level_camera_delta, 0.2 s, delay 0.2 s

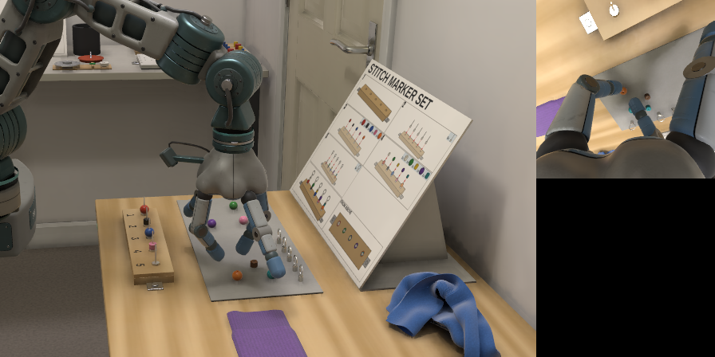R -37 525 1140, 0 100 1, 82 0 57, 22, tips 0 -21 157, 124 0 138, 0 21 158, -124 0 138. Base. Camera 580, 1 34 94, 100 -4 0

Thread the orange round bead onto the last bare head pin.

R512503494499492499501t500500500i500500500m500500500r500500500
